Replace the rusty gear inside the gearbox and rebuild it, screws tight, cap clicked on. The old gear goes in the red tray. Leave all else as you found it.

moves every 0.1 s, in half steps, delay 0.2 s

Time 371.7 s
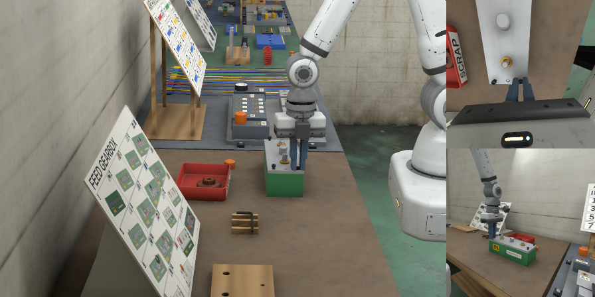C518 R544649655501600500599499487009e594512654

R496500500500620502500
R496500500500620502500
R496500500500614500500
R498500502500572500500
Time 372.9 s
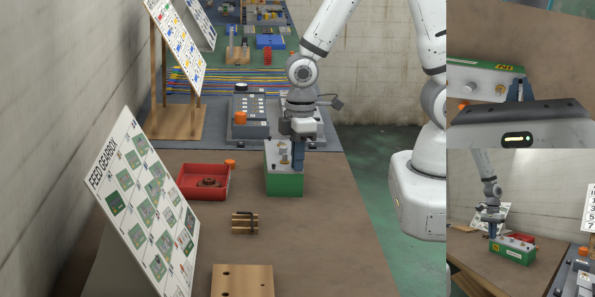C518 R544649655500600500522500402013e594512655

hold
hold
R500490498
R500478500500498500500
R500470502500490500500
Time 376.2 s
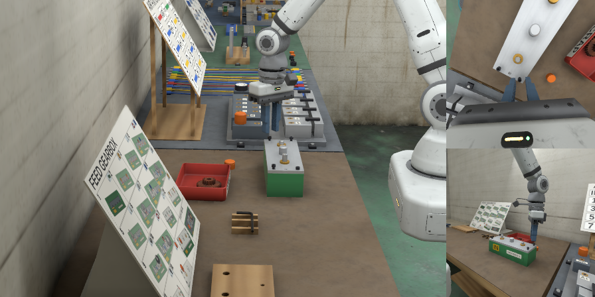C518 R531643707501600500426500433020e587518676

hold
R500500500500500500500
hold
hold
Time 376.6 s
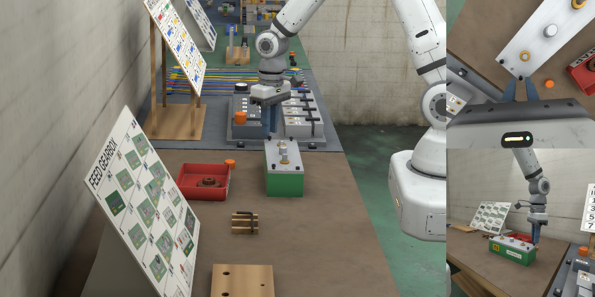C518 R531644708500600500433500426020e587518677

hold
R500502498
R500504498
R500512498
R500516500
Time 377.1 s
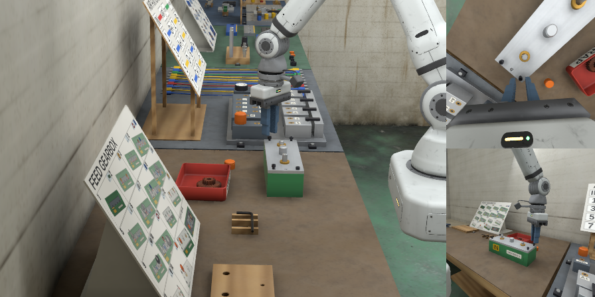C518 R531645708500600500433500426020e586518677

R500514500
R500508500
hold
hold
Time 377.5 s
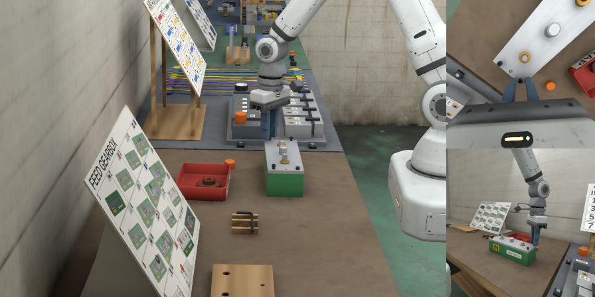C518 R531648708500600500433500426020e584519678

R500500500500500500480
hold
hold
hold
hold
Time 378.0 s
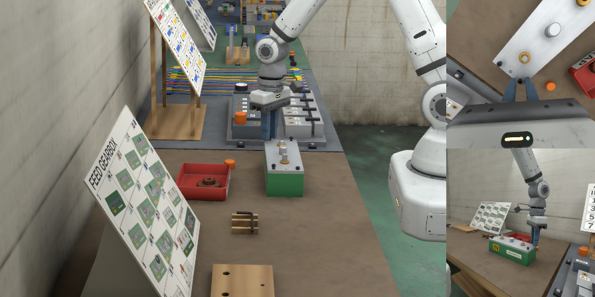C518 R531648708500600500433500426010e584519678

hold
hold
hold
R500500500500548500500
R500502500500598500500
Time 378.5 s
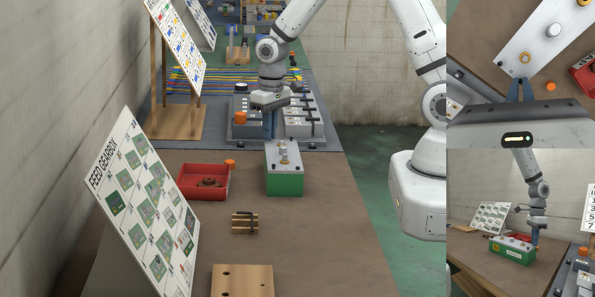C518 R531648708500600500433500426008e584519678

R498502498500618500500
R498502498500618500500
R498502498500618500500
R498502498500618500500
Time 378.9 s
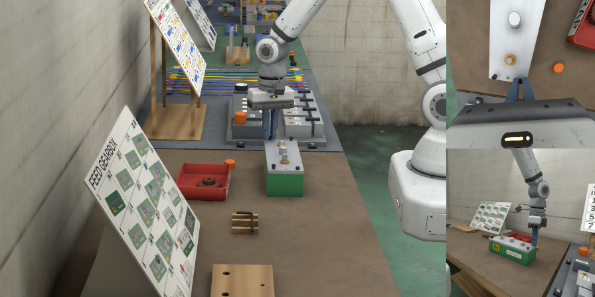C518 R531648708500600500400500497008e584519678

R498502498500620502500
R496502498500620502500
R496502498500618500500
R496502500500618500500
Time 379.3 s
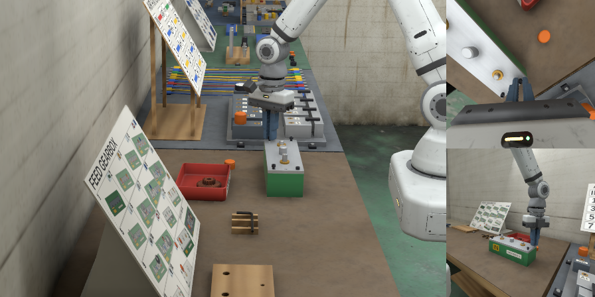C518 R531648708500600500436500577008e584519678

R496502500500618502500
R496502500500618502500
R496502500500618502500
R496502500500618502500
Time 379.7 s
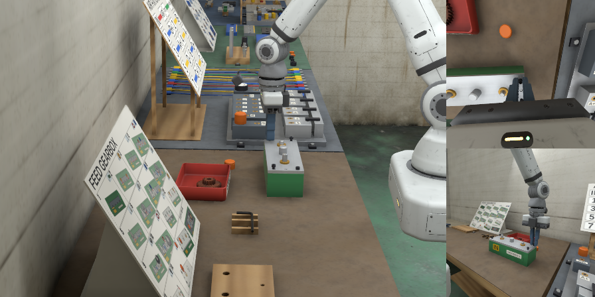C518 R531648708501600500519500598008e584519678

R496502502500620502500
R496502502500620502500
R496502502500618500500
R496502502500618500500
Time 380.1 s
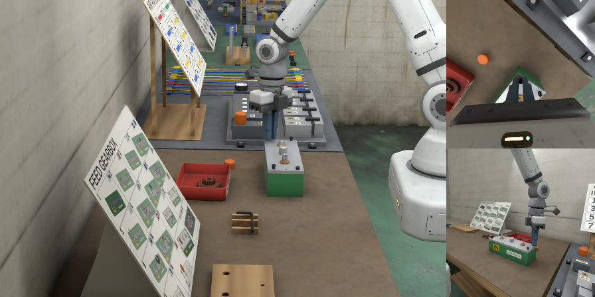C518 R531648707500600500589500546008e584519678

R498502502502618500500
R498502502502618502500
R498502502502618502500
R498502502500620500500
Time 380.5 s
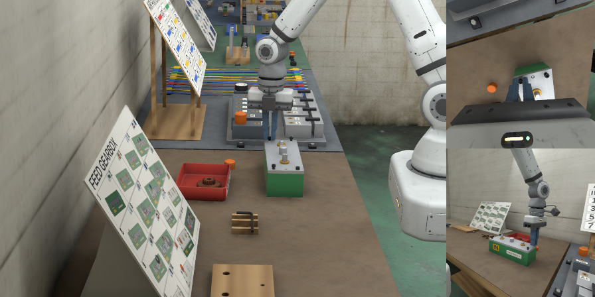C518 R531648707500600500592500460008e584519678

R498502502500620500500
R500502502500618500500
R500502502500618500500
R500502502500610500500
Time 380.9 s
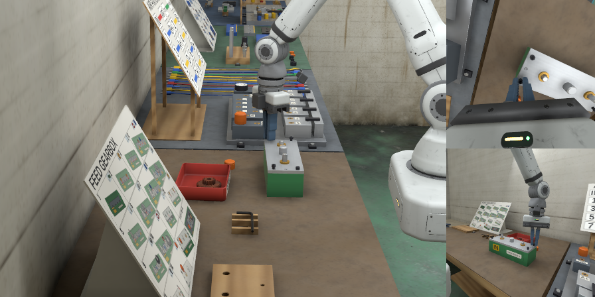C518 R531648708500600500526499403008e584520678

R500502500502568500500
R500502500502524500500
R500502500500504500500
hold
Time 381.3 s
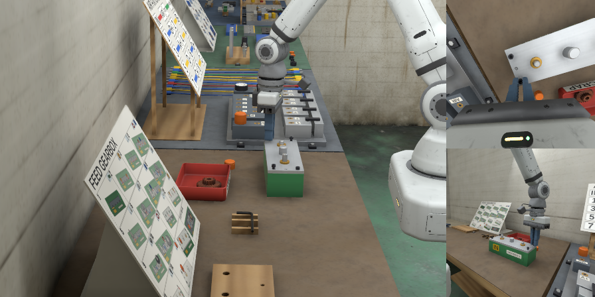C518 R531648708500600500473500404008e584519678

R500502500500490500510
R500502500500450500508
R500502500500406500500
R500502500500384500500
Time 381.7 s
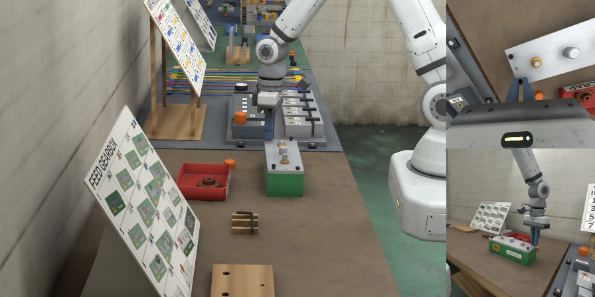C518 R531648708500600500488500401010e584520678

R500500500500380500500
R500498500500380500500
R500498500500380500500
R500498500500382500500
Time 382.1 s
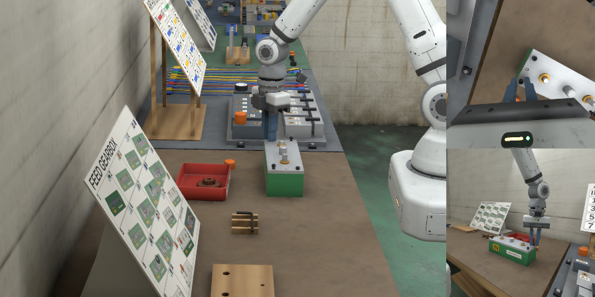C518 R531648708500600500569500428016e584520678

R500500500500382500500
R500500500500382500500
R500500500500380500500
R500500500500380500500
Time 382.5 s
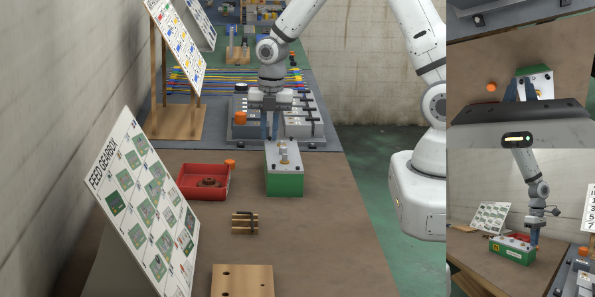C518 R531648708500600500600500509016e584520678

R500500500500382500500
R500498500500382500500
R502498500500382500500
R502500500502382500500
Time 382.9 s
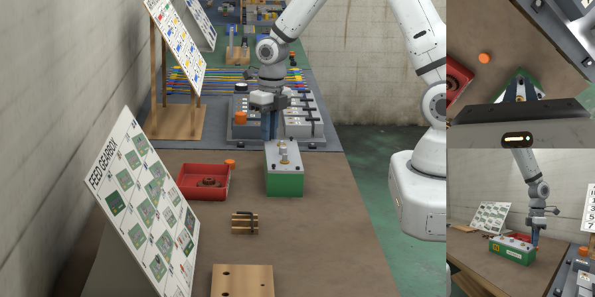C518 R531648708500600500555500583016e584519678

R500500500502380500500
R500500500500380500500
R500500500500382498500
R500500500500382500500
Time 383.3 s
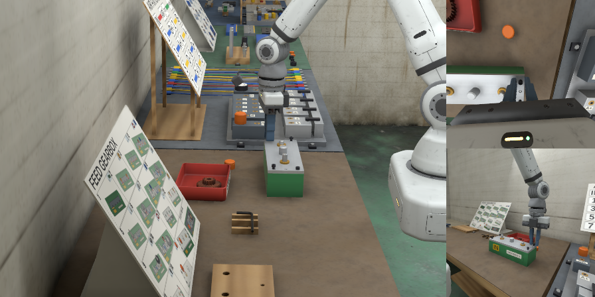C518 R531648708500600500469500595016e584519678

R500498500500382500500
R500498500500382500500
R500500500500380500500
R500500500500380500500
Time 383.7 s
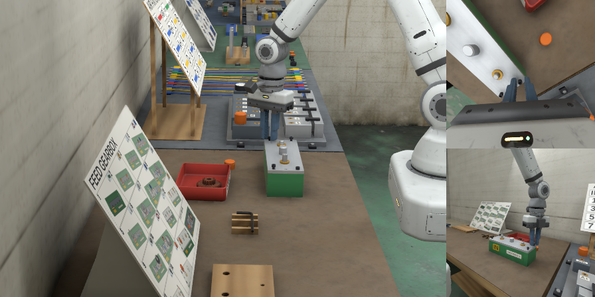C518 R531648708500600500406500535016e584519678

R500500500500382500500
R500498500500382502500
R500498500500398502484
R502500500500482500500
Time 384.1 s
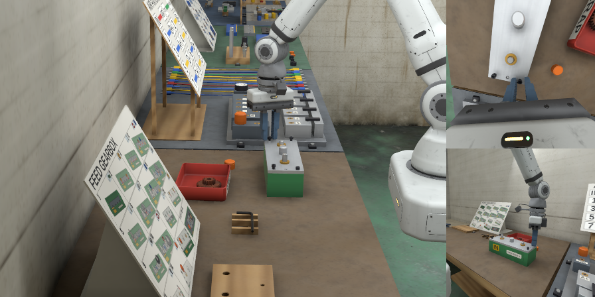C518 R531648708500600500414500449016e584519678

R500500500500570500500
R500500500500610500500
R498500500500618500500
R498500500500620500500
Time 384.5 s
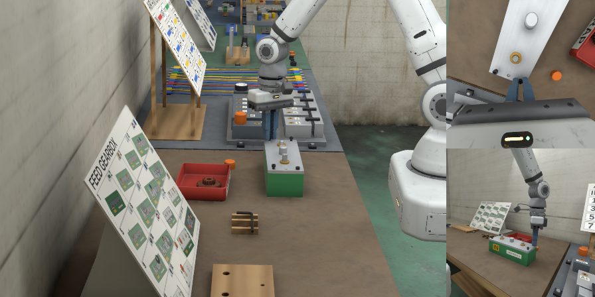C518 R531648708500600500403500474009e584519678

R498500500500620500500
R498500500500620500500
R496500500500620500500
R496500500500620500500
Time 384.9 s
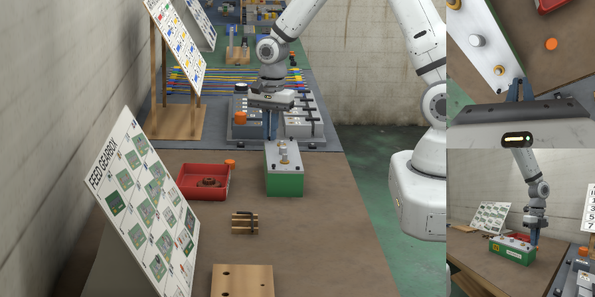C518 R531648708500600500419500559008e584519678

R496500500500620500500
R496500500500620502500
R496500500500620502500
R496500500500620500500
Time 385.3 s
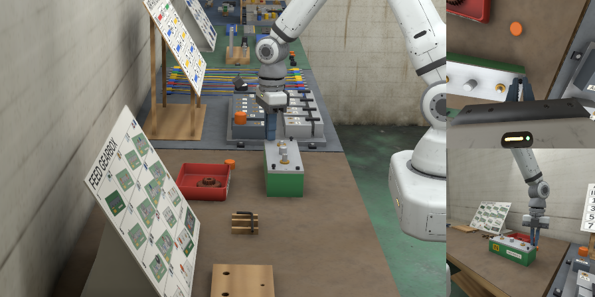C518 R531648708500600500496500600008e584519678

R496500500500620500500
R496500502502620502500
R496500502502620502500
R496500502500620502500
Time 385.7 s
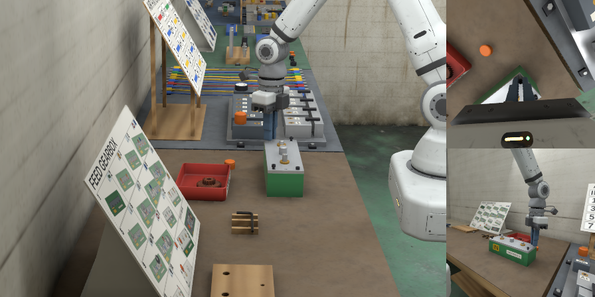C518 R531648707500600500575500566008e584519678

R496500502500620500500
R498500502500620500500
R498500502500620502500
R498500502502620502500
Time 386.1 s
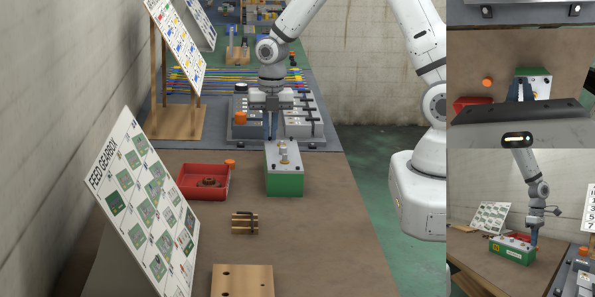C518 R531648707501600500598499482008e584520678

R498500502502620500500
R498500502500620500500
R498500502500618500500
R498500502500618500500
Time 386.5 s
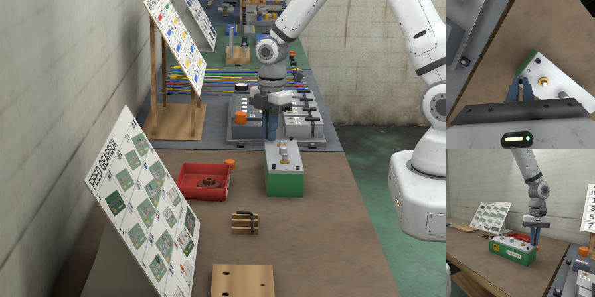C518 R531648708500600500547499411008e584520678

R498500500502610500500
R498500500502570500500
hold
R498500500500504502500
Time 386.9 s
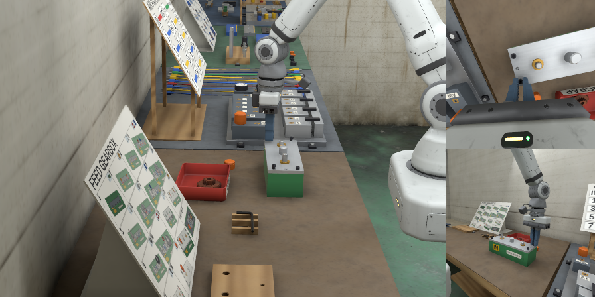C518 R531648708501600500475500403008e584520678

hold
hold
R498500500500448500510
R498500500500400500508
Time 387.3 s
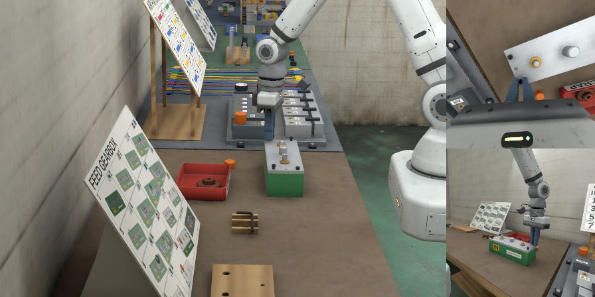C518 R531648708500600500473500404008e584520678

R498500500500382500500
R500500500500380500500
R502500500500380500500
R502500500500382500500
